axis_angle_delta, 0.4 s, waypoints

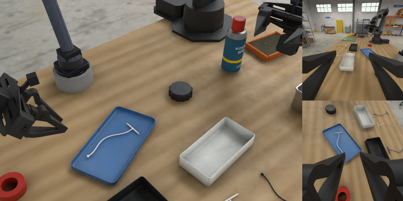R 249 -183 150, 30 57 -77, 95 -26 17, 30. L 386 279 180, 7 -99 -8, -100 -7 -3, 66. Camera 660 -349 583, -53 51 -68, 70 71 -1

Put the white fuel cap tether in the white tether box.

right position: -1.6 4.1 -10.3; rotation: -0.79 0.49 0.37 24.5; gripper: 2.9
left position: 0.0 0.0 0.0
